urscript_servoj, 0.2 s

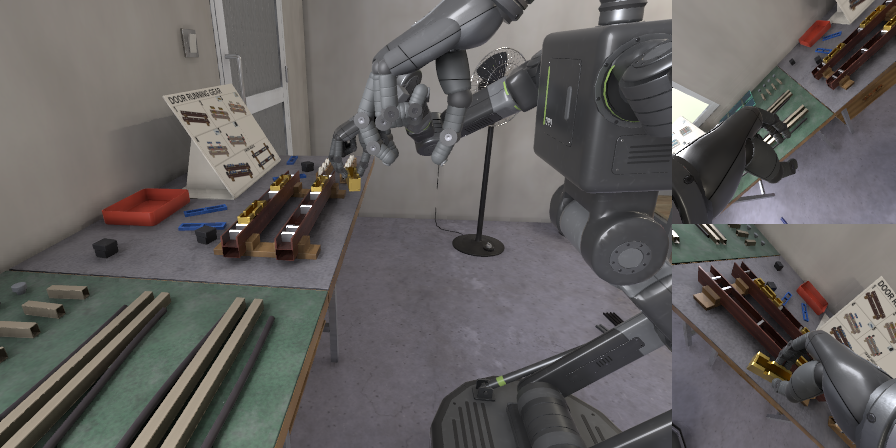R joints 58 26 -48 118 36 -102 48, 469 -76 952, 1 0 -100, 98 21 1, 19, tips 16 30 125, 24 63 125, 7 64 125, -10 43 56, -22 42 51. L joints 56 103 -27 122 102 -72 16, 350 401 1105, 0 -1 -100, -98 18 0, 33, tips 15 -23 124, 24 -71 125, 6 -71 125, -10 -40 66, -22 -39 60. Torso joints 267. Base. Camera 364 809 1196, 15 -91 -38, -99 -15 -3
servoj([1.0129, 0.4534, -0.8313, 2.0657, 0.6364, -1.7825, 0.8402]) # right
rq_move(205) # right
set_thumb([0.016, 0.030, 0.125]) # right
set_index([0.024, 0.063, 0.125]) # right
set_middle([0.007, 0.064, 0.125]) # right
set_ring([-0.010, 0.043, 0.056]) # right
set_little([-0.022, 0.042, 0.051]) # right
servoj([0.9815, 1.8051, -0.4629, 2.1249, 1.7780, -1.2566, 0.2862]) # left
rq_move(166) # left
set_thumb([0.015, -0.023, 0.124]) # left
set_index([0.024, -0.071, 0.125]) # left
set_middle([0.006, -0.071, 0.125]) # left
set_ring([-0.010, -0.040, 0.066]) # left
set_little([-0.022, -0.039, 0.060]) # left
set_torso([0.267])
set_base([0.000, 0.000, 0.0000])

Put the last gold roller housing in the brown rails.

servoj([1.0960, 0.2732, -0.9058, 1.8685, 0.5365, -1.8023, 0.9078]) # right
rq_move(244) # right
set_thumb([0.018, 0.055, 0.116]) # right
set_index([0.022, 0.052, 0.122]) # right
set_middle([0.006, 0.052, 0.120]) # right
set_little([-0.021, 0.041, 0.052]) # right
servoj([0.9820, 1.8052, -0.4632, 2.1253, 1.7789, -1.2559, 0.2867]) # left
set_thumb([0.015, -0.022, 0.124]) # left
set_middle([0.006, -0.072, 0.125]) # left
set_little([-0.021, -0.039, 0.060]) # left
